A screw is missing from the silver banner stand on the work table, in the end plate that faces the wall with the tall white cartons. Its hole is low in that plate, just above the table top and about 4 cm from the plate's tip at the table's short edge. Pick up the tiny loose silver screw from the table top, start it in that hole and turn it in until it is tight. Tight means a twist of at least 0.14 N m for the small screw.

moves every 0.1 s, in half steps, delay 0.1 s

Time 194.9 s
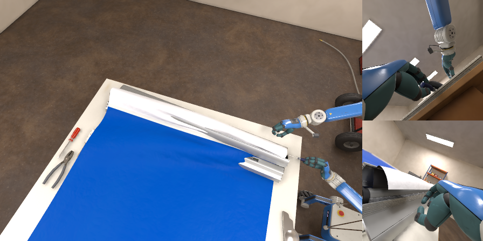C559 R633772400446581475416446507002t518534606i518560608m507543574e758723413 L675785370404505529508599508008t515465624i524441625m507443625e751775287

L500488500590490461500e485468560
L501488497590490461500e484472546
L501488497592490460500e479474532
L501490496599490456500e471476520
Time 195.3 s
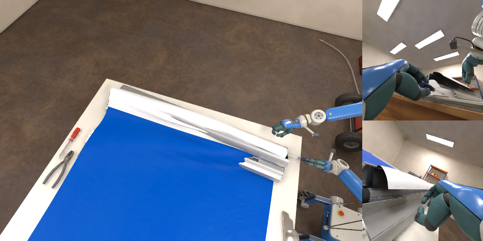C559 R633772400446581475416446507002t518534606i518560608m507543574e758723413 L675785370405512529528572563008t515465624i524441625m507443625e748770297

L498490494607490453500e464480506
L498492494599490456500e460484495
L498494494584492463500e462486488
L498496494566494469500e465488484
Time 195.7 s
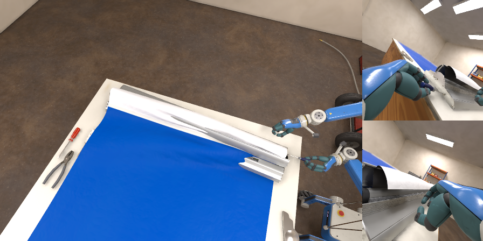C559 R633772400446580475416446507002t518534606i518560608m507543574e758723413 L675783370408519533535507593008t515465624i524441625m507443625e742766299

L500496494553494476500e476494485
L501496496533496485500t502494499
hold
hold
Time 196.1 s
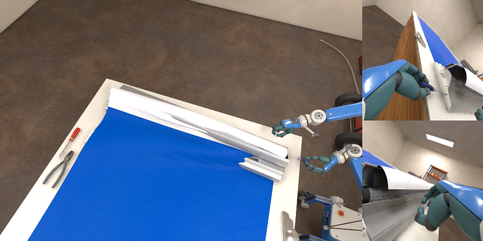C559 R633772400446581475416446507002t518534606i518560608m507543574e758723413 L674783370409521537530468590008t515465624i524441625m507443625e737765296

L502496499500500500500
hold
L501496497513498495500
L501496496537496485500
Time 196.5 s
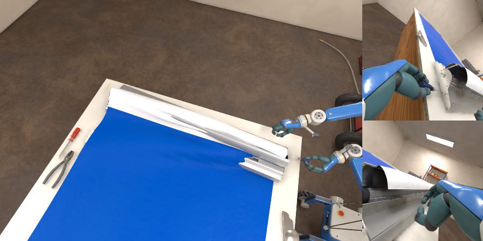C559 R633772400446581475416446507002t518534606i518560608m507543574e758723413 L674783370410521537529466590008t515464625i524441625m507443625e737765296

L500498494564494472500e516522473
L499498492584494463500
L499496490594492460500e533534459
L499496490594490460500e540534461
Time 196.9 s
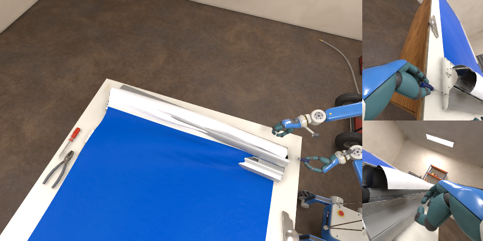C559 R633772400446580475416446507002t518534606i518560608m507543574e758723413 L674783370412521542519433572008t515464625i524441625m507443625e741769292

L497498492581492466500e535528467
L498498494561494475500e531520474
L501498496539496485500
hold
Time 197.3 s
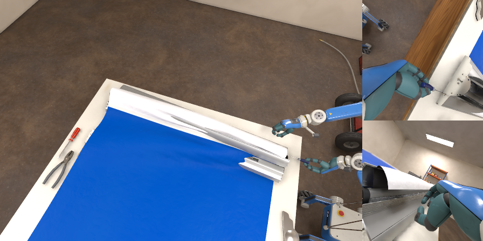C559 R633772400446581475416446507002t518534606i518560608m507543574e758723413 L674783369413516547496404526008t515464625i524441625m507443625e748775285

L501498497506500498500
hold
L501498497500500500500
hold
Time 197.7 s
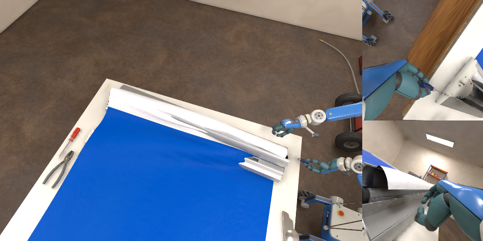C559 R633772400446581475416446507002t518534606i518560608m507543574e758723413 L674783368413515548493402518008t515464625i524441625m507443625e750776284

hold
hold
hold
L502498499
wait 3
L502494499
L503494501
L503492501
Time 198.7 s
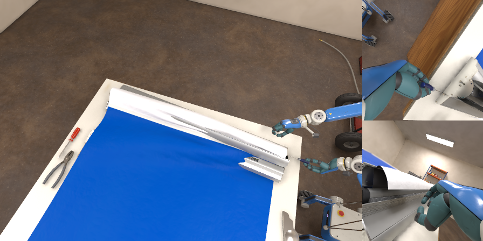C559 R633772400446581475416446507002t518534606i518560608m507543574e758723413 L674783369413515548493402518008t515464625i524441625m507443625e750776284

L503494501
hold
hold
hold
L502496499e489498498
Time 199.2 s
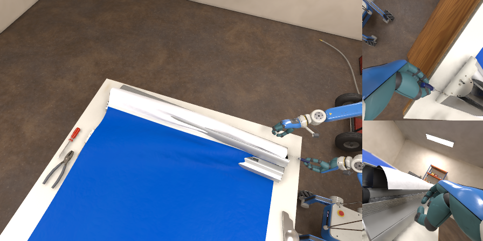C559 R633772400446581475416446507002t518534606i518560608m507543574e758723413 L674783369413515548493402518008t515464625i524441625m507443625e750775285

L500496500e484496495
Le486496496
hold
L499498498
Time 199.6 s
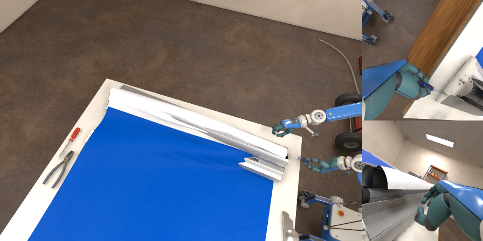C559 R633772400446581475416446507002t518534606i518560608m507543574e758723413 L674782369413515548493402518008t515464625i524441625m507443625e748775284

hold
L499496498
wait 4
L503498497
hold
Lt503494498i498505499
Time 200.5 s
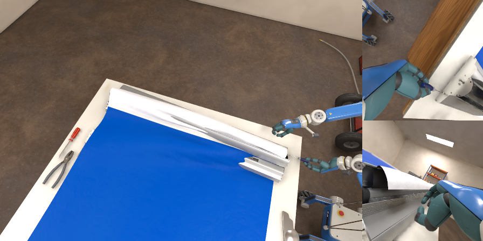C559 R633772400446581475416446507002t518534606i518560608m507543574e758723413 L674782369413515548493402518008t515464625i524441625m507443625e748775284

hold
hold
hold
L503496497
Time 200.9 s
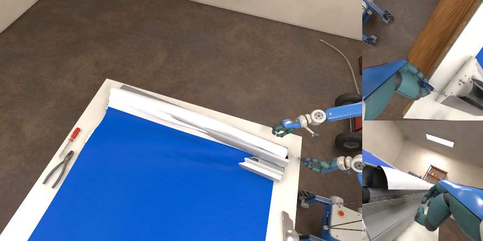C559 R633772400446581475416446507002t518534606i518560608m507543574e758723413 L674782369413515548493402518008t517464624i523440626m507443625e748775284

hold
Lt500494498
L501498496
hold
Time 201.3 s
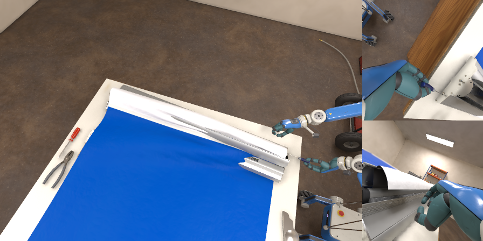C559 R633772400446581475416446507002t518534606i518560608m507543574e758723413 L674782369413515548493402518008t516464624i523440626m507443625e748775284

hold
hold
L501500496
L500504494
L500504494
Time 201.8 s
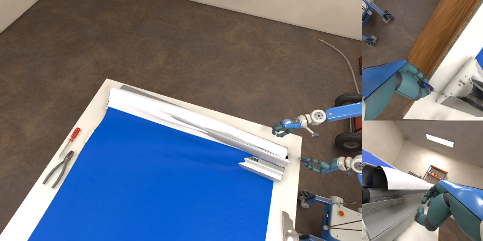C559 R633772400446581475416446507002t518534606i518560608m507543574e758723413 L674783369413515548493402518008t516464624i523440626m507443625e748775284

L501500496
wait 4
L499498498
hold
hold
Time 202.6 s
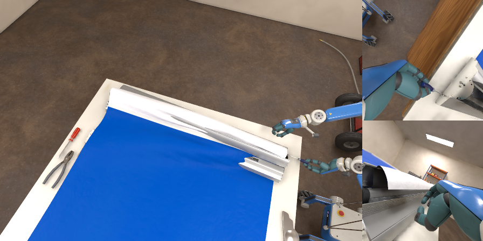C559 R633772400446581475416446507002t518534606i518560608m507543574e758723413 L674784368413515548493402518008t516464624i523440626m507443625e748775283

L500498500
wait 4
L501496497
L503496497
hold
